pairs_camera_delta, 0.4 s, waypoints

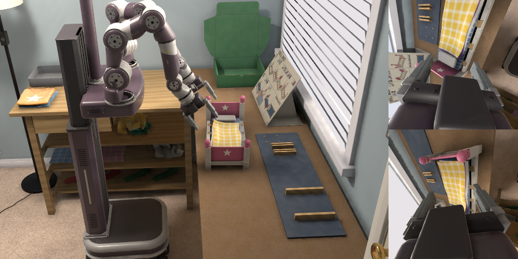R 50 -39 1884, 59 70 41, -81 50 31, 94. L 52 -128 2041, 58 76 28, -81 52 27, 94. Base. Camera 1876, -2 -86 -50

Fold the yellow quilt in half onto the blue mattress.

R: position x=-7 y=-3 z=-2 rotation rx=+0.2 ry=+0.5 rz=-0.7 grip=+1 | L: position x=-7 y=-3 z=-2 rotation rx=+0.1 ry=+0.3 rz=-0.7 | base forward=-92 left=+0 turn_left=-0.1
